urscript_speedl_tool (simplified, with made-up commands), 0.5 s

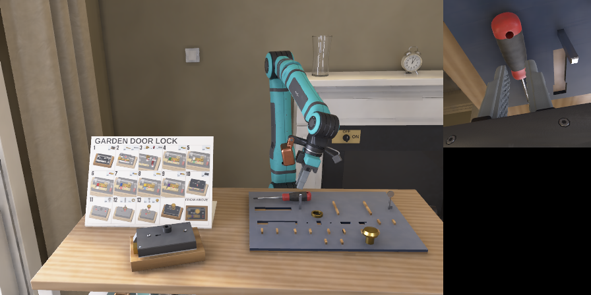R 258 601 1315, -31 95 3, -6 1 -100, 19. Camera 681, -1 33 94, 100 3 0

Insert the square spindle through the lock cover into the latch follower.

speedl(in_tool([-0.014, 0.090, -0.032, 0.00, 0.47, -0.02]), a=5)
rq_move(210)
